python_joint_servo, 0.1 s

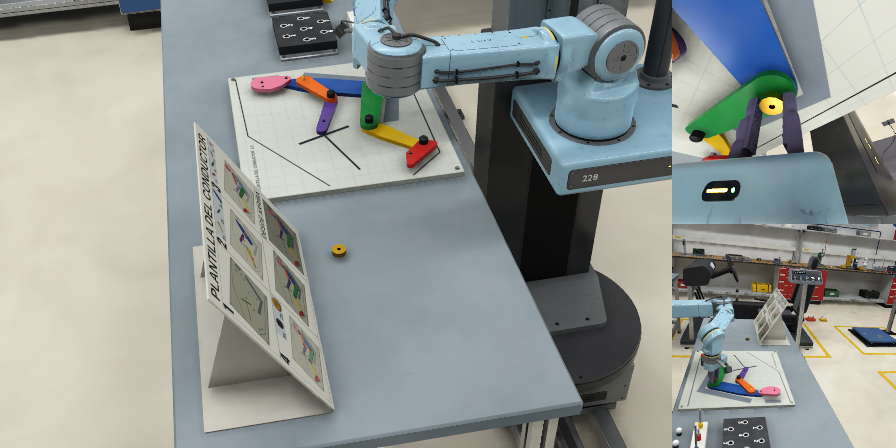R joints 80 86 -88 112 54 105 79, -234 -376 47, 0 0 -100, -83 56 0, 25. Torso joints 516. Base. Camera 1469 -709 1061, -76 10 -64, 17 98 -5
arm.servo_j([1.402, 1.501, -1.540, 1.947, 0.935, 1.838, 1.384])
arm.gripper.move(0.025)
torso.move(0.516)
base.move(0.000, 0.000, 0.000)

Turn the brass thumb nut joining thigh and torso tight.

arm.servo_j([1.390, 1.582, -1.605, 1.968, 0.924, 1.966, 1.824])
arm.gripper.move(0.000)
torso.move(0.519)
